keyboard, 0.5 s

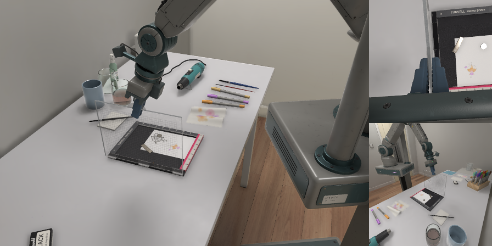R -128 463 726, -30 95 12, 34 -1 94, 4. Camera 1428, 0 57 82, 100 0 0

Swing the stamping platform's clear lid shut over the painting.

> a5 w3 e2 x1
